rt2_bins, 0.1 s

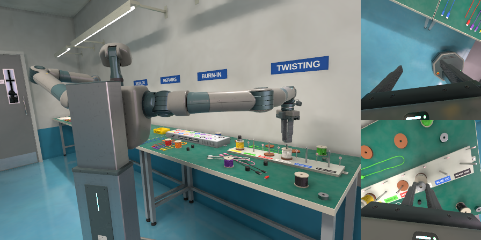R 406 -822 127, 0 0 -100, -86 -50 0, 31. L 430 446 284, 0 0 -100, 0 -100 0, 128. Base. Camera -845 -619 456, 94 31 -16, 31 -95 -6

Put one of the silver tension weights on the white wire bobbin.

0 128 128 126 128 128 128 255 128 128 128 128 128 128 0 128 128 128
